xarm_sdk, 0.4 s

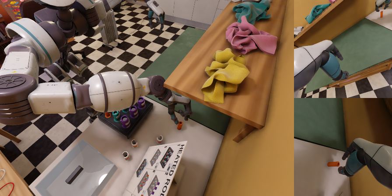R 913 -90 91, 39 -32 -86, 64 77 0, 18, tips 22 31 153, 23 85 155, 8 54 93. L 490 447 240, 0 0 -100, -100 0 0, 34, tips 21 -21 153, 21 -95 155, 9 -54 93. Base. Camera 960 -480 722, -33 53 -78, 87 50 -3
right.set_servo_cartesian([912.8, -90.4, 91.4, 179.9, 30.1, 140.3])
right.set_gripper_position(127)
right.move_thumb(21.7, 31.1, 153.2)
right.move_index(22.5, 84.6, 155.0)
right.move_middle(8.4, 53.9, 93.2)
left.set_servo_cartesian([489.6, 446.6, 239.9, 179.8, 0.2, -90.1])
left.set_gripper_position(240)
left.move_thumb(21.3, -20.5, 152.9)
left.move_index(21.3, -94.9, 154.8)
left.move_middle(8.6, -54.2, 92.6)
base.move(0.0, 0.0, 0.0)

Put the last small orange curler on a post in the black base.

right.set_servo_cartesian([914.5, -93.4, 63.1, 180.0, 30.1, 140.3])
right.set_gripper_position(54)
right.move_thumb(21.4, 37.9, 153.2)
right.move_index(24.1, 75.4, 155.0)
right.move_middle(8.4, 53.9, 93.3)
left.set_servo_cartesian([489.8, 446.6, 239.8, 179.8, 0.2, -90.1])
left.set_gripper_position(239)
left.move_thumb(21.4, -20.1, 152.9)
left.move_index(21.4, -95.7, 154.8)
left.move_middle(8.6, -54.5, 92.3)
base.move(0.0, -0.1, 0.0)
